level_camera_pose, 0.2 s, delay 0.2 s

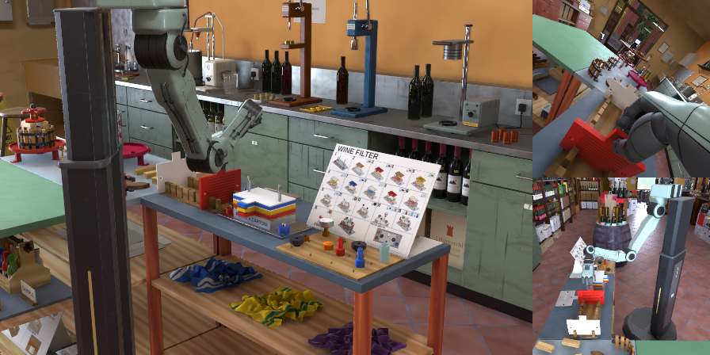R -173 609 2386, -8 99 9, -67 -12 73, 6, tips 19 44 148, 31 69 149, 8 69 149, -13 49 75. Base. Camera 763, 0 27 96, 100 1 0
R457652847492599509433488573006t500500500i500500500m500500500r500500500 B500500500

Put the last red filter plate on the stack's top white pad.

R457642847492599509432488573000t503526490i498489496m499488494r500501496
